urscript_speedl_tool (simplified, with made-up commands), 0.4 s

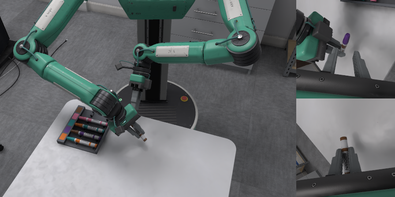R -30 953 679, 56 83 -2, -74 50 -45, 13. L -49 899 763, -18 67 -72, 23 74 63, 32. Base. Camera 1026, 0 74 67, 100 0 0

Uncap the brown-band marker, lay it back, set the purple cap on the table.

right: speedl(in_tool([0.092, -0.041, 0.039, 0.06, -0.11, 0.53]), a=5)
right: rq_move(254)
left: speedl(in_tool([-0.015, -0.036, 0.036, -0.01, -0.08, -0.01]), a=5)
left: rq_move(181)
set_base([0.000, 0.000, 0.000])
